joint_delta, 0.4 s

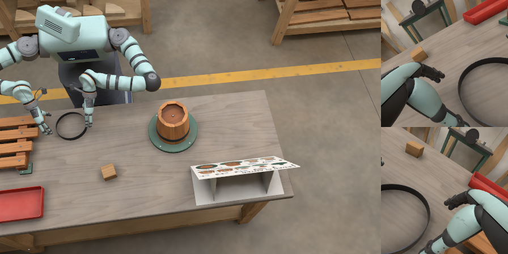R joints 89 84 -56 134 90 -75 103, 510 -153 888, -2 31 -95, 100 5 0, 81, tips 13 -11 103, 18 88 105, 4 89 105. L joints 100 51 -61 130 94 -114 150, 494 19 887, 4 -31 -95, -99 -15 0, 81, tips 13 10 103, 18 -89 104, 4 -90 105. Torso joints 101. Base. Camera 1346 341 2381, -44 11 -89, 15 99 4

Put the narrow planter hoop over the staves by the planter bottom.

R478476485504455496528500t500500500i500501500m500500500 L473485483499456507502500t500499500i500500500m500500500 B500500500
